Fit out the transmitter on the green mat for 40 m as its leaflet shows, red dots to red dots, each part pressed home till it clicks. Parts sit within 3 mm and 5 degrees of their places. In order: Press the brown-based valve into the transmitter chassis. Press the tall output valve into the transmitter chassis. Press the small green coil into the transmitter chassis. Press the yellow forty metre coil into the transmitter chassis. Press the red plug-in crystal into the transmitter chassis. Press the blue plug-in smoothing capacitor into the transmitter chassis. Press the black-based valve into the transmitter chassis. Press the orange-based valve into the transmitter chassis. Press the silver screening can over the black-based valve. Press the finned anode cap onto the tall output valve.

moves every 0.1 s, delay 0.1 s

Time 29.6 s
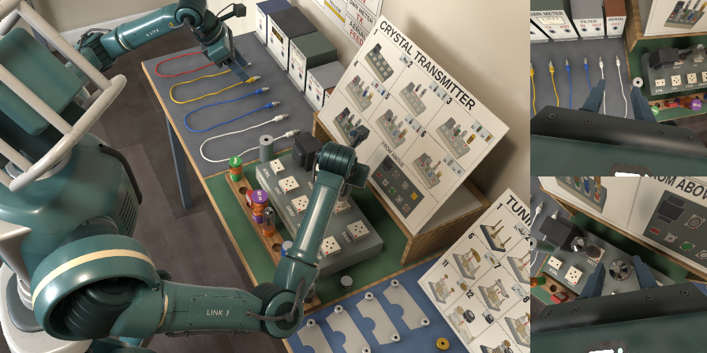C550 R546735445521585549592499462048e506722358 L488717510553585505508501400044e395707521

R503465479500504501500 L499535457500514501500
R506475461500507500500 L499535457500513502500
R507484450500509500500 L499534457500513502500
R508488446500510500500e500506464 L499534457500514501500
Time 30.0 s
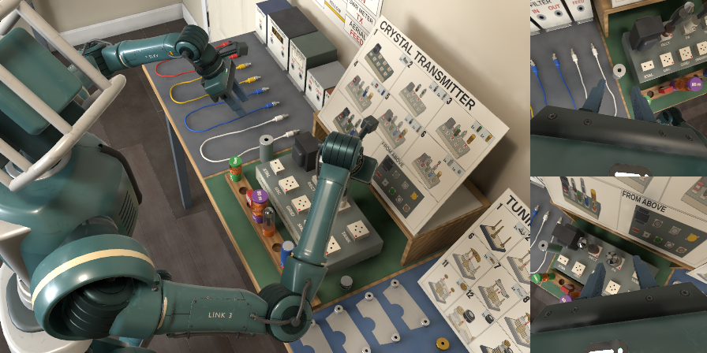C550 R548723431525585547589499454048e509719349 L488732492551586495488501401044e395714518

R508490446500510500500e498506465 L498534459500514501500
R508490445500510500500e497504464 L498534459500513502500
R508490445500510500500e497500461 L498528465500511502500
R508490446501510500500e497492454 L499521474500508501500
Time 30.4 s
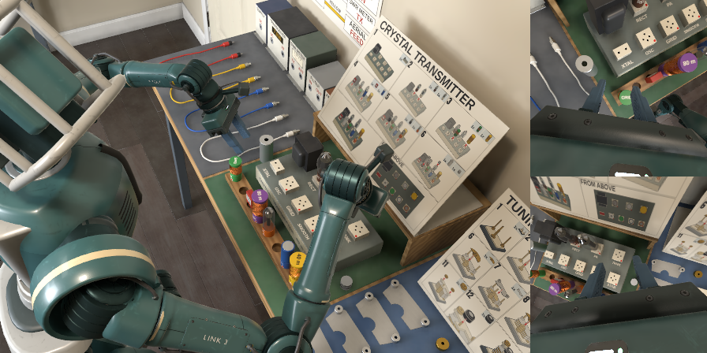C550 R551718408532584543581500441048e508720334 L488745475547587486470501405044e398721515

R508490446500510500500e495490454 L499511487500505500500
R508489445500511500500 L500504495
R508489446500510500500e490489458
R507490448500510500500e488485456
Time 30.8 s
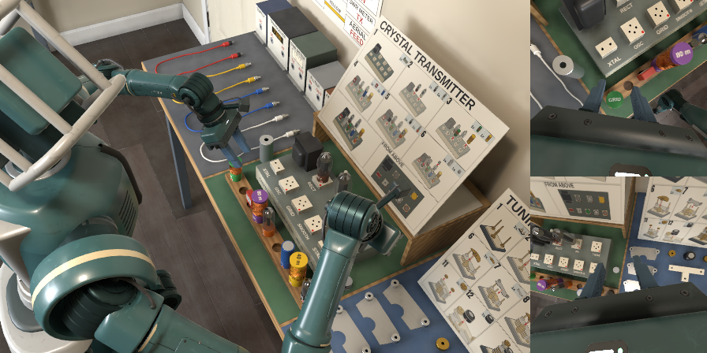C550 R555714385538584539571500430048e505716315 L488748472547587484465501406044e398723514

R506491455500508500500
R505494466500506500500
R503496482
R501499494
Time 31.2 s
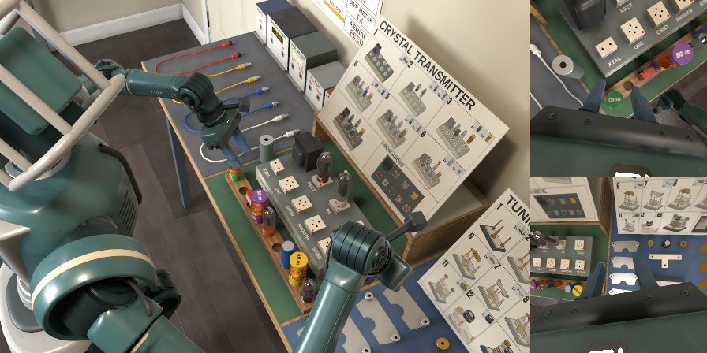C550 R557711371542584535564500423048e500712304 L488748472547587484466501406044e398723514

hold
hold
hold
L497507501499499500500
L496516502
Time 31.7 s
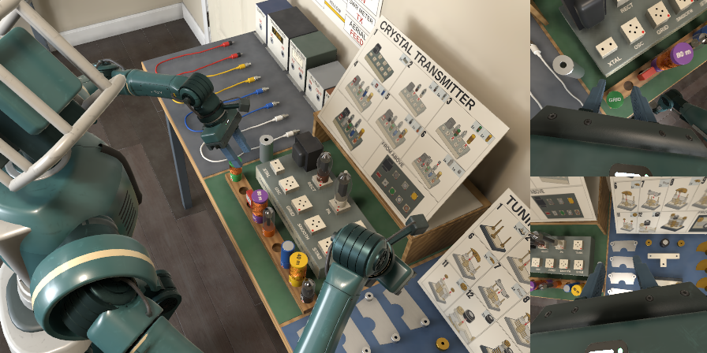C550 R557711370542584535564500423048e500712304 L487749472547587483466500406044e397723514

L496522501
L498524500
L499524500
L500521500
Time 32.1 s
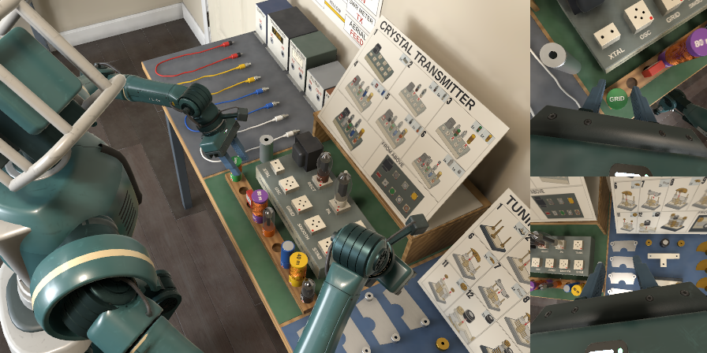C550 R557711370542584535564500423048e501712304 L486759472547587483467500406044e394725513

L500512500
hold
L500500500
hold
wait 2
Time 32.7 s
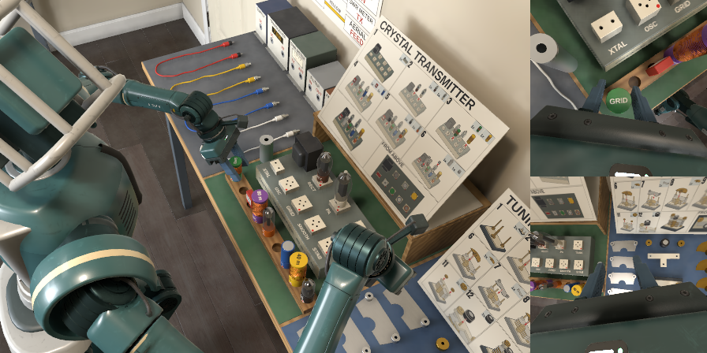C550 R557711371542584535564500423048e501712304 L486762472547587483466500406044e393726512

L501500501500500500460
L501500501500500500460
L500500500500500500460
hold
L500500500
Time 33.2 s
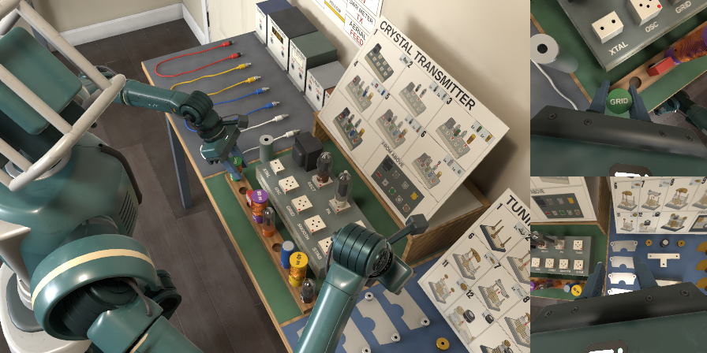C550 R557711371542584535564500423048e501712304 L486762472547587483466500406031e393726512

hold
hold
L500485500
L500470500
L500459500
